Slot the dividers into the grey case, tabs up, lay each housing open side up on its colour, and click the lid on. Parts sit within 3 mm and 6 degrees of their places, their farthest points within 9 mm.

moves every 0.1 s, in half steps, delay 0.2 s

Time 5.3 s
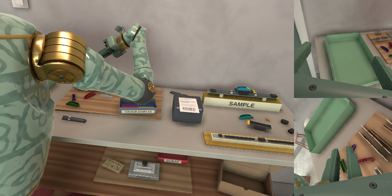C529 R440583484419559503539549578013e495585421 L304549435542541581587506451110e270591362

R404538484502464470500e456456558
R418540482504464466500e454452554
R436540482506466464500e456448548
R454540486508470462500e458446544
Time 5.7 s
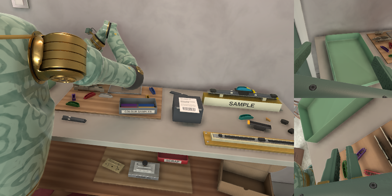C529 R418591481435574482525543587013e485576434 L304549435542541581587506451110e270591362

R472540492510474460500e460444538
R488536496510476458500e462442534
R502532502512478458500e464440528
R516528510512482458500e466442524
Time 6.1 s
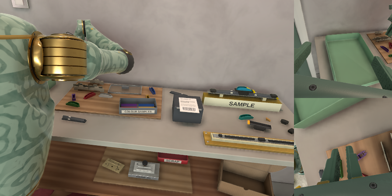C529 R408600479464590475516532593013e476564443 L304549435542541581587506451110e270591362

R528520516512484460500e468440520
R536514522514486460500e472446514
R542506526514490462500e474450510
R544500526512492466500e478454508
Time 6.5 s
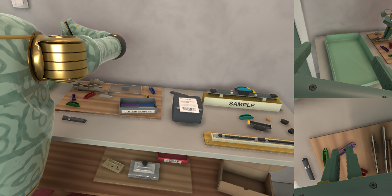C529 R412605481496598480511520597013e470552447 L304549435542541581587506451110e270591362

R544494528512494468500e478456506
R542490526512496472500e482460504
R540486524510496476500e486466502
R536486520508498480500e490472500
